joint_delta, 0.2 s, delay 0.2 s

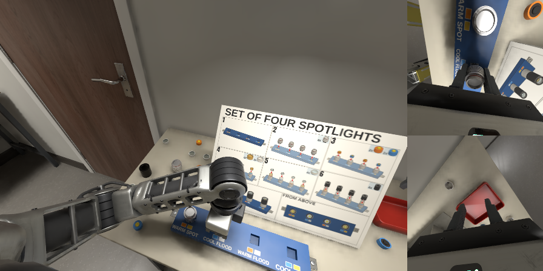R joints 84 60 -96 61 -87 78 -146, 500 -480 94, 1 0 -100, -53 -85 -1, 44. L joints 33 15 -62 117 40 -115 160, 293 22 41, -1 -2 -100, 99 -11 -1, 35. Torso joints 426. Base. Camera 120 23 506, 71 20 -67, 27 -96 0

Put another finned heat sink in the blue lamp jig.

L554502452482561554378492 B500500500
